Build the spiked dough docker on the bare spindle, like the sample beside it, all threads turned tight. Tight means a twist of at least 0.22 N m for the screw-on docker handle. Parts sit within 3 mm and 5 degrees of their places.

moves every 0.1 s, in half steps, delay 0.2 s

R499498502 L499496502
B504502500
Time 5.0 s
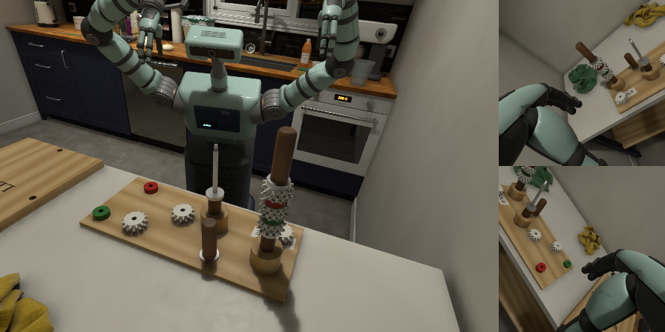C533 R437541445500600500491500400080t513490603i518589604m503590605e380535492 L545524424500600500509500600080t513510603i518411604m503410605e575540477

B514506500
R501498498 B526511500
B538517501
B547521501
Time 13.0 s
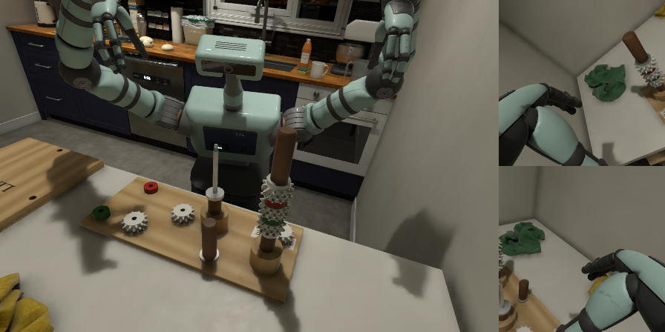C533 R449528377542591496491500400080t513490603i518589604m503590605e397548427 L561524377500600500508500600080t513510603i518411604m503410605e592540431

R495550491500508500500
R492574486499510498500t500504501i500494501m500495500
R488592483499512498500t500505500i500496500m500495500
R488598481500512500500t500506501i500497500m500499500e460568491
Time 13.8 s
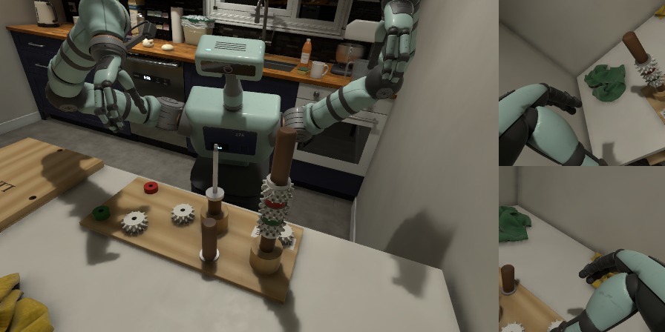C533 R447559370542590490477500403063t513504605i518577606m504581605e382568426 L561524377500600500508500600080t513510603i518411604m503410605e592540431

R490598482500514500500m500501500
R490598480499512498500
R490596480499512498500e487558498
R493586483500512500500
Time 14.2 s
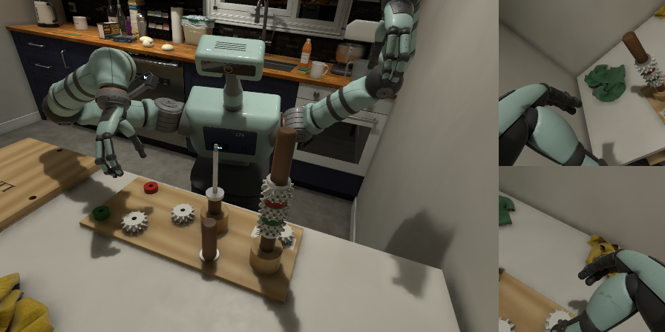C533 R445579366542590486468500405066t513501605i518579605m504580605e377577428 L561524377500600500508500600080t513510603i518411604m503410605e592540431

R494572487500510500500
R495550491500508500500
R496532495500506500500
R499514498
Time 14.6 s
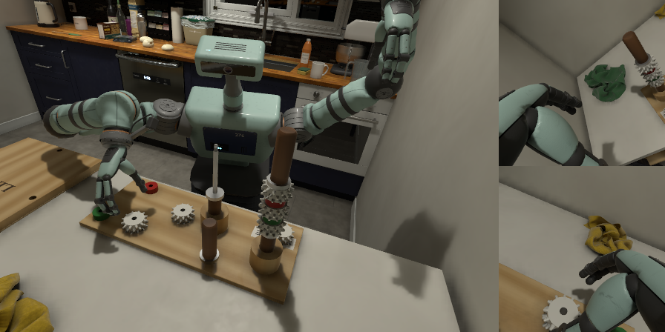C533 R443599361541589482460500408070t513498604i518581605m504581605e374587428 L561524377500600500508500600080t513510603i518411604m503410605e592540431

hold
hold
hold
hold
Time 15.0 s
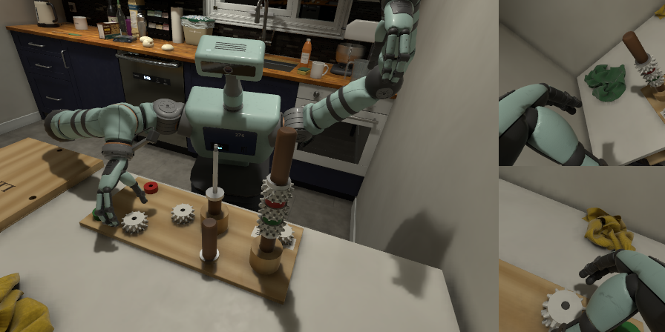C533 R442604360541589481458500409070t513498604i518581605m504581605e374589428 L561524377500600500508500600080t513510603i518411604m503410605e592540431

R506516498t500503500i500496500m500497500
R511534495t500504501i500496501m500498500
R508532498t500515501i500490501m500495500
R502522501t500501500i500499500m500499500
R501508502t500509500i500494500m500497500
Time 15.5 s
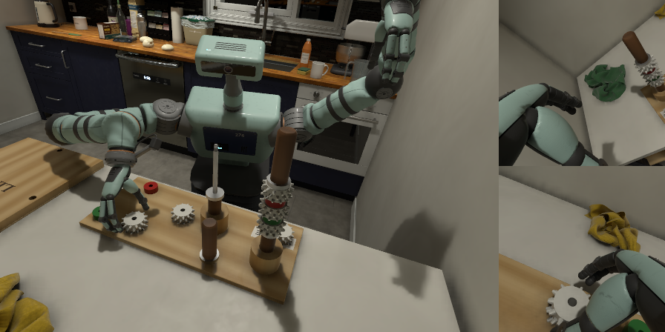C533 R444609359541589481458500409064t513501605i518577606m504579605e375591427 L561524377500600500508500600080t513510603i518411604m503410605e592540431

Rt500495499i500503499m500499500
Rm499500500
Rm500501500
Ri500502500
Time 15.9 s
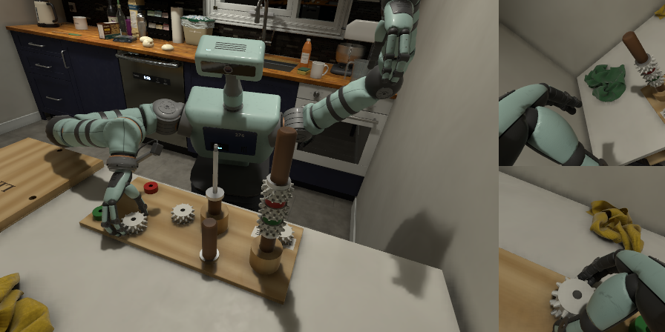C533 R444611359541589481458500409058t513505605i518575605m503576605e375593427 L561524377500600500508500600080t513510603i518411604m503410605e592540431

hold
Rt500506500i500493500m500494500
Rt500511500i500487500m500489500
Rt500512500m500488500
Rt500504500i500498500m500499500
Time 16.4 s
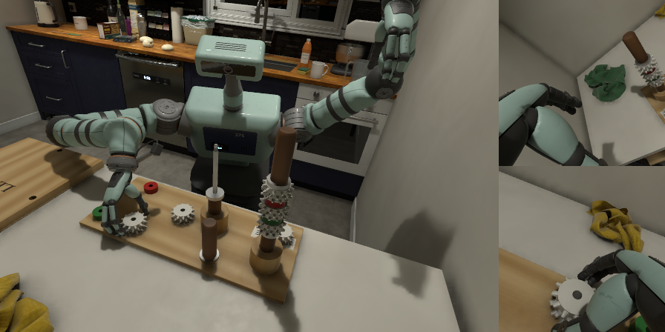C533 R444611359541589481458500409055t513505605i518572605m503573605e375593427 L561524377500600500508500600080t513510603i518411604m503410605e592540431

Rt501510499i500496499m500500499
Rt501517498i500491499m500498499
R503482503t501517498m500496499
R509456503500498500500t501518497i499487498m500493499
R525434505500496500500i499486498m500492499
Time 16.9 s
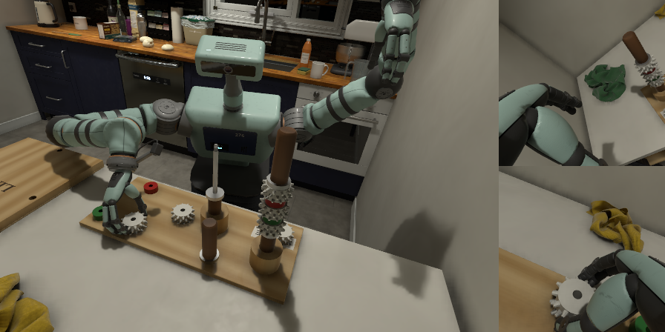C533 R444610359541589481458500409045t513511604i518569605m503569605e375592427 L561524377500600500508500600080t513510603i518411604m503410605e592540431

R544416507499494498500
R557408508499494498500t501518497
R561408507500492500500
R562408506498490501500
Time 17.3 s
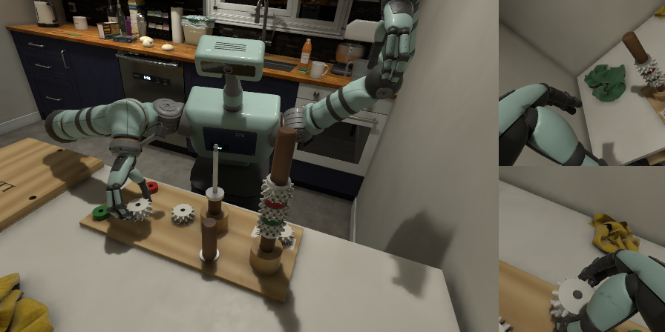C533 R449598360542589482460500408045t513511604i518568605m503568605e379586423 L561524377500600500508500600080t513510603i518411604m503410605e592540431

R561408509498490499500
R559410509499492498500
R559410509500492500500e566452476
R555414508498492501500e565460480
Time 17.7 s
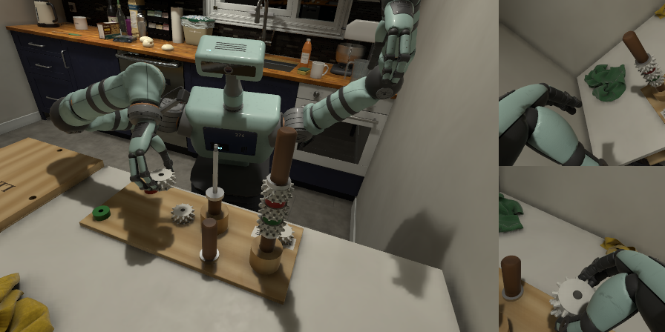C533 R463578361543589485467500406045t513510604i518568605m503568605e391573416 L561524377500600500508500600080t513510603i518411604m503410605e592540431

R549426508498492501500e557460489
R538442507500494500500e546468494
R525458505499496498500
R511474503
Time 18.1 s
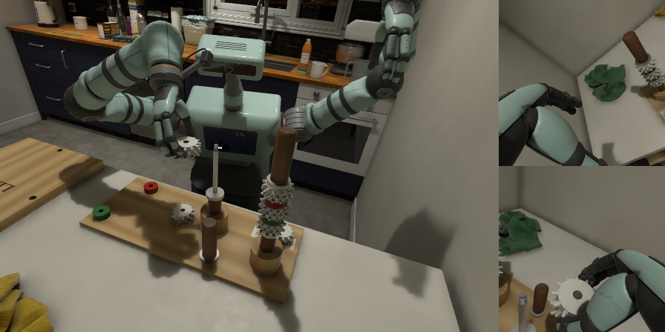C533 R476560362543589488473500404045t513510604i518568605m503568605e405562412 L561524377500600500508500600080t513510603i518411604m503410605e592540431

R503488503
hold
hold
hold
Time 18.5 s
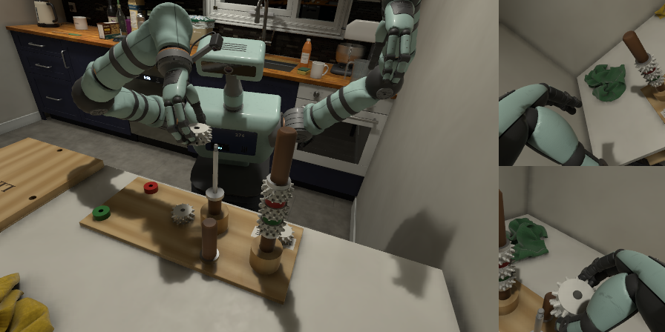C533 R480554363544589489474500403045t513510604i518568605m503568605e409559412 L561524377500600500508500600080t513510603i518411604m503410605e592540431

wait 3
R497498503
hold
hold
R499496502
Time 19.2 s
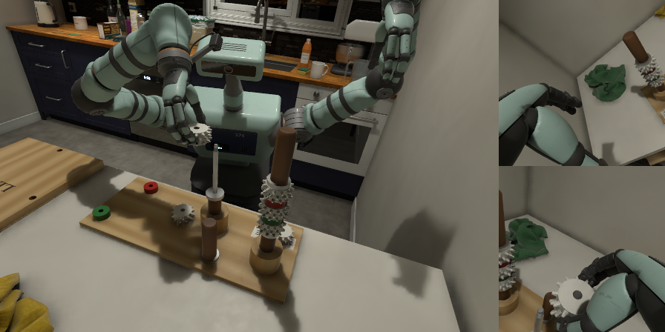C533 R479554363544589488474500403045t513510604i518568605m503568605e409559412 L561524377500600500508500600080t513510603i518411604m503410605e592540431

R503496503
R524498509501500502500
R544500514501500504500
R541502512
R526502511
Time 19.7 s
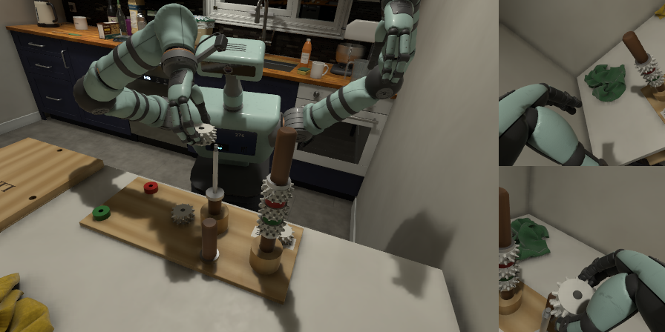C533 R483554364543589489474500403045t513510604i518568605m503568605e411558412 L561524377500600500508500600080t513510603i518411604m503410605e592540431

R508504506
R499504502500500500500
R497504503
R499504502
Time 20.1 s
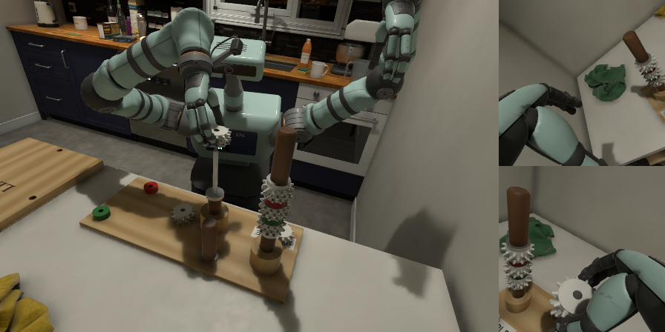C533 R488556365542590489474500403045t513510604i518568605m503568605e415557411 L561524377500600500508500600080t513510603i518411604m503410605e592540431

R499504502
R499506502
R497510503
R497514503
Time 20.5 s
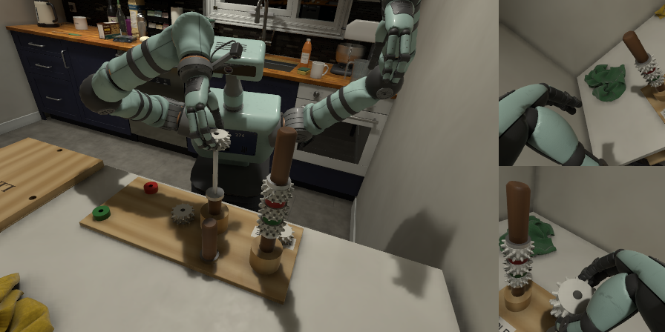C533 R488557365542590489474500403045t513510604i518568605m503568605e415557411 L561524377500600500508500600080t513510603i518411604m503410605e592540431

R497518503
R499524502
R499530504
R499538504
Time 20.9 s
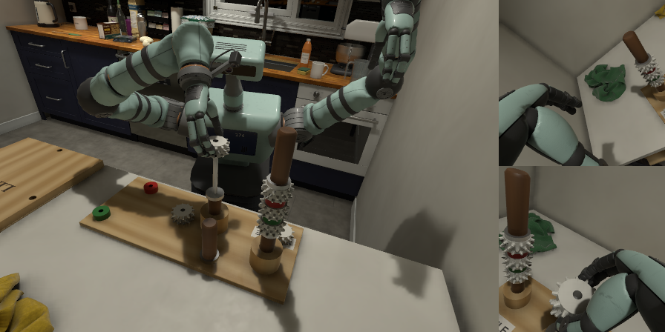C533 R488562365542590489474500403045t513510604i518568605m503568605e413559411 L561524377500600500508500600080t513510603i518411604m503410605e592540431

R499550502e487538485
R496560501e489546485
R496568501e485550486
R499568504
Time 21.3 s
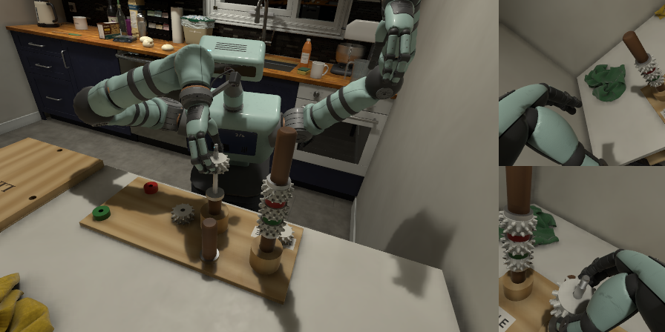C533 R488573365542590489474500403045t513510604i518568605m503568605e411565409 L561524377500600500508500600080t513510603i518411604m503410605e592540431

R499546504
R499516502
R499506502
R499504502
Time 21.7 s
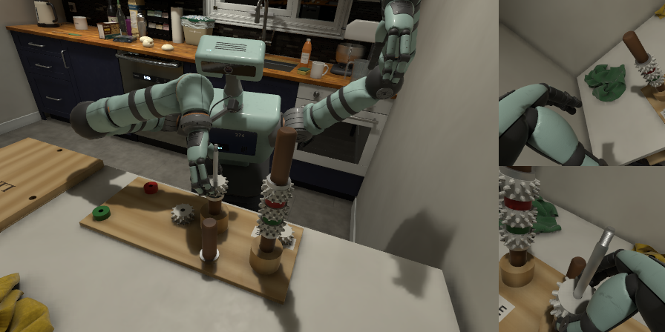C533 R488585365542590489474500403045t513510604i518568605m503568605e408573407 L561524377500600500508500600080t513510603i518411604m503410605e592540431

R499502502
hold
hold
R499496502500498500500t500514498i499490499m501496499
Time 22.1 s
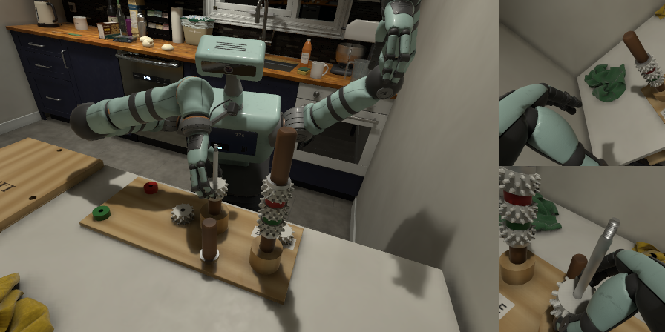C533 R488586365542590489474500403045t513510604i518568605m503568605e407574407 L561524377500600500508500600080t513510603i518411604m503410605e592540431

R499496502500496500500t500505500i500497500m500498500
R499496502500496500500t500499500i500501500m500501500
R494498502t500499500i500501500m500501500
R474504504500502500500t500499500i500502500m500502500
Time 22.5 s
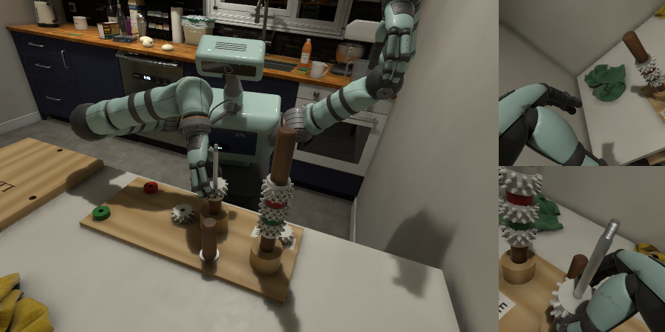C533 R488586365542590490476500403047t512509605i518569605m503569605e407574407 L561524377500600500508500600080t513510603i518411604m503410605e592540431

R451510504500504500500t500498500i500502500m500503500
R428516503499504498500t500495500i500506500m500506500
R411520504t500492500i500508500m500508500
R407520505e426538539
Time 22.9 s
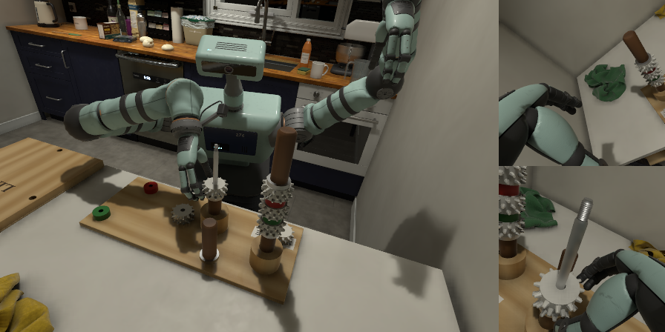C533 R481588365542590489475500403051t512507605i518571605m503571605e402576408 L562524377500600500508500600080t513510603i518411604m503410605e592540431

R407520505e430538544
R409520503500500500500e434536550
R409522503e437534555
R409522503
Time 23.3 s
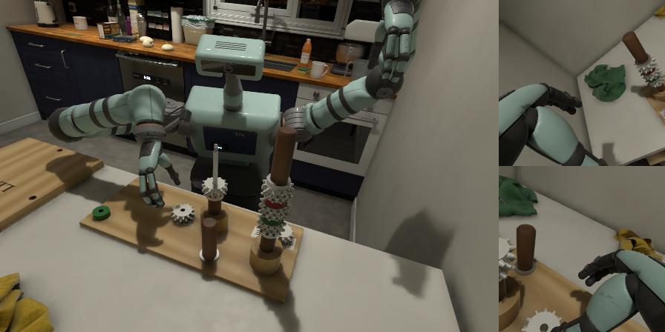C533 R458594366543589489474500403065t512500605i518578605m503578605e381585421 L561524377500600500508500600080t513510603i518411604m503410605e592540431

R409520505500500500500
R409520505
R411520504
R421518503
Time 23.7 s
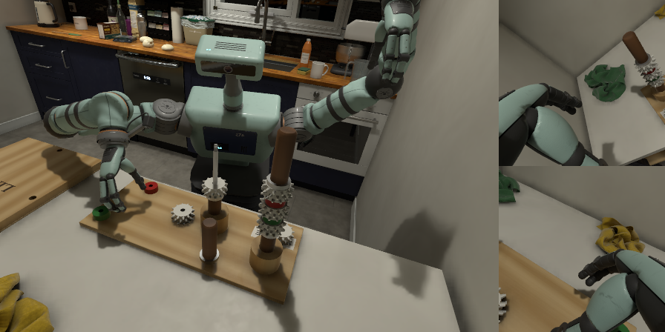C533 R437600366544589488475500403066t512500605i518578605m503578605e369589436 L561524377500600500508500600080t513510603i518411604m503410605e592540431

R434514503
R453510502
R470506503
R486502502
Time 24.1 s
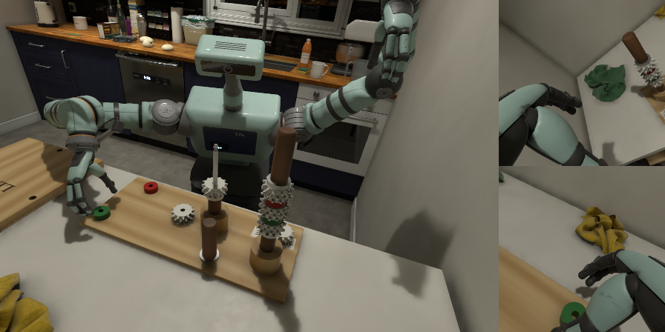C533 R422604366544589489475500403066t512500605i518578605m503578605e363589448 L561524377500600500508500600080t513510603i518411604m503410605e592540431

R496498501
R501496502
hold
hold
R501496502499500498500
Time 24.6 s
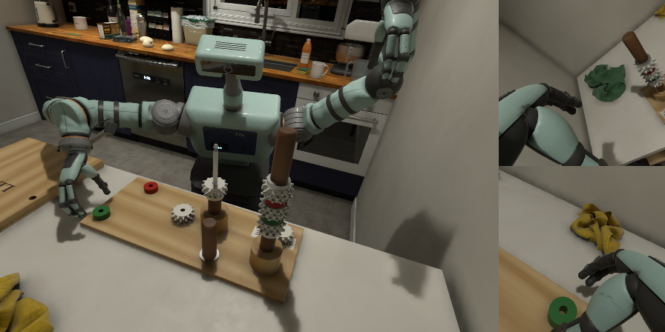C533 R420604366543589489474500403066t512500605i518578605m503578605e362588450 L561524377500600500508500600080t513510603i518411604m503410605e592540431

R502508501t500505500i500494500m500495500
R509526501
R511532501t500505500i500494500m500495500
R507526502t500505500i500496500m500495500
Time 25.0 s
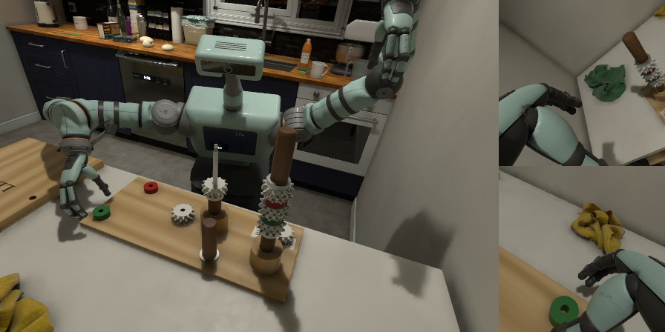C533 R421607366544589488474500403058t513503605i518574605m503575605e362589450 L561524377500600500508500600080t513510603i518411604m503410605e592540431

R503516503t500505500
Rt500503500i500497500m500499500
R501500502t500508500i500493500m500497500
Rt501514498i500490499m500494499
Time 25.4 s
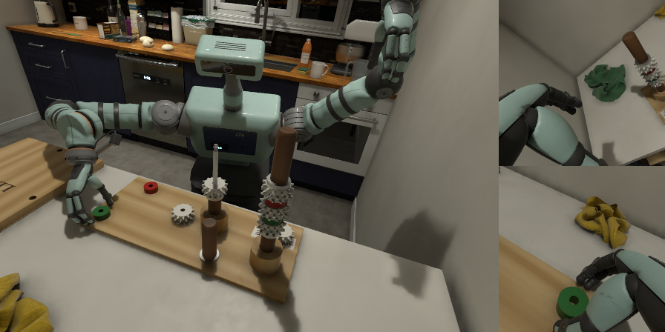C533 R422611366544589488474500403050t513508605i518570605m503571605e362591450 L561524377500600500508500600080t513510603i518411604m503410605e592540431

Rt500499500i500502500m500498500
Rt500501500i500498500m500495500
R501498504t500497501i500496501m500491501
Ri500495500m500488500
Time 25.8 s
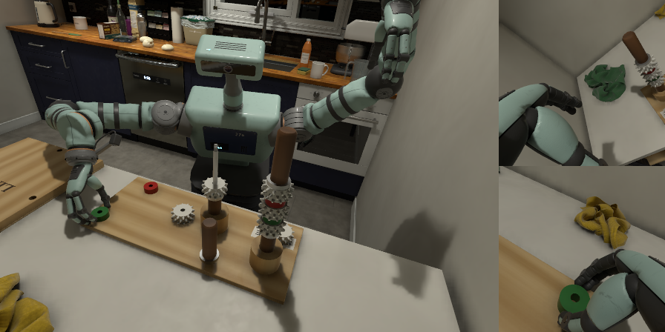C533 R422611366544589488474500403040t513514604i518565605m504569605e362591450 L561524377500600500508500600080t513510603i518411604m503410605e592540431

Rt500499500i500495500m500490500
Rm500494500
Rt500505500m500499500
Rt501512499i500494499m500497499
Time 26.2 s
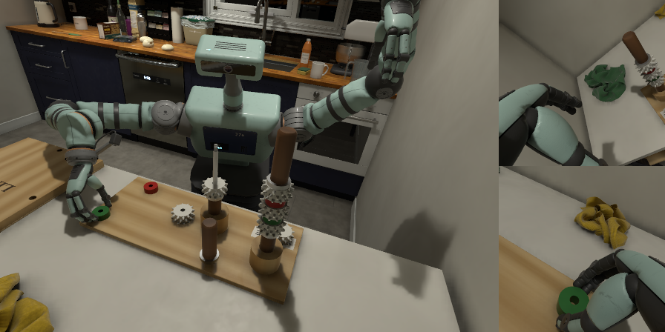C533 R422611366544589488474500403035t513513605i518559605m504561606e362591450 L561524377500600500508500600080t513510603i518411604m503410605e592540431

Rt501517497i500490497m500495498
R505486503t501516496i499489497m500494498
R513464502t501514497i499488497
R532444501t501511498i499490498m500496500
